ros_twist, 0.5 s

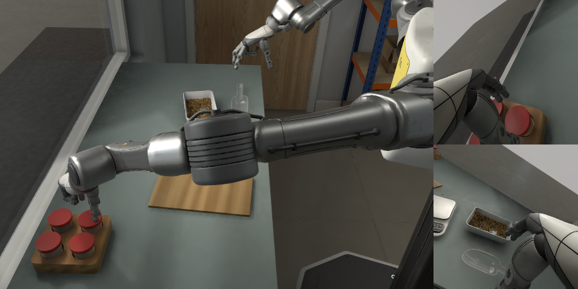R 578 -356 181, -4 10 -99, 96 29 0, 104, tips 9 -10 133, 26 113 134, 7 113 136, -11 43 72. L 774 392 110, 1 0 -100, -92 40 -1, 70, tips 12 -8 134, 26 -94 135, 7 -94 135, -11 -44 71. Base. Camera 210 950 863, 29 -74 -61, -93 -36 0

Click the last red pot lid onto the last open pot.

right_twist: {linear: {x: -0.001, y: 0.000, z: 0.000}, angular: {x: 0.00, y: 0.00, z: 0.00}}
right_gripper: {position: 0.104}
right_thumb: {thumb_x: 0.000, thumb_y: 0.000, thumb_z: 0.000}
right_index: {index_x: 0.000, index_y: 0.000, index_z: 0.000}
right_middle: {middle_x: 0.000, middle_y: 0.000, middle_z: 0.000}
right_ring: {ring_x: 0.000, ring_y: 0.000, ring_z: 0.000}
left_twist: {linear: {x: -0.110, y: -0.037, z: 0.153}, angular: {x: 0.00, y: 0.01, z: 0.00}}
left_gripper: {position: 0.102}
left_thumb: {thumb_x: -0.007, thumb_y: 0.034, thumb_z: -0.002}
left_index: {index_x: 0.000, index_y: -0.027, index_z: 0.000}
left_middle: {middle_x: 0.000, middle_y: -0.034, middle_z: 0.000}
left_ring: {ring_x: 0.000, ring_y: 0.000, ring_z: 0.000}
cmd_vel: {linear: {x: 0.000, y: 0.000}, angular: {z: 0.000}}
